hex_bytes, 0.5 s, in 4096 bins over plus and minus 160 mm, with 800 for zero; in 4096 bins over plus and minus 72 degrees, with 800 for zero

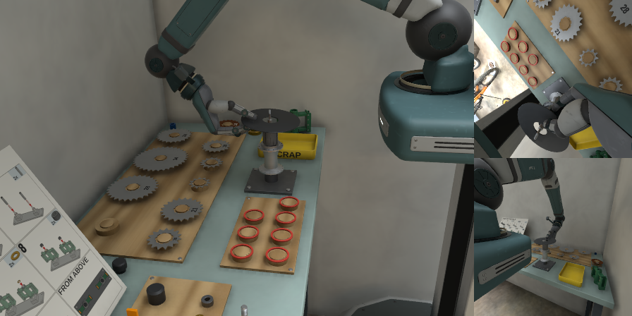R 11 379 962, 99 10 -12, -11 99 -10, 0, tips 15 39 123, 23 51 125, 6 49 124. Base. Camera 533, -2 44 90, 100 5 0

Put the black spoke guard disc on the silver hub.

7F784E80A7F97FA7F9FFF800800800800800800800800800800800800
